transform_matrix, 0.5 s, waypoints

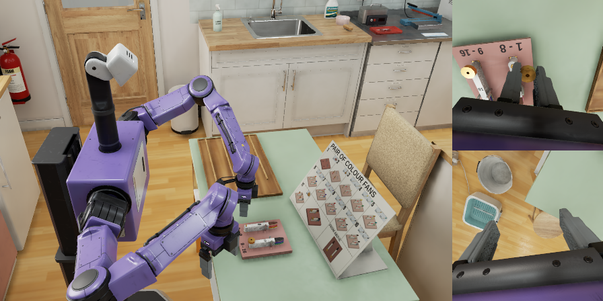R 383 -317 1052, 0 0 -100, 68 74 0, 94. L 475 54 892, 0 1 -100, 14 99 1, 22. Base. Camera 372 -1056 1910, 3 83 -56, 100 -3 1
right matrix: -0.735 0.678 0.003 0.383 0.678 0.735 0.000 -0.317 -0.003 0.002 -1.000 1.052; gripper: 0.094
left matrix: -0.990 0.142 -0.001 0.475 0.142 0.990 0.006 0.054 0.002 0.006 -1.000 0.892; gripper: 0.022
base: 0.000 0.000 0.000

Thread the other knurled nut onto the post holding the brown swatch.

right matrix: -0.735 0.678 0.003 0.383 0.678 0.735 0.000 -0.317 -0.002 0.003 -1.000 1.052
left matrix: -1.000 0.024 -0.001 0.484 0.024 1.000 -0.004 0.025 0.001 -0.004 -1.000 0.892; gripper: 0.000
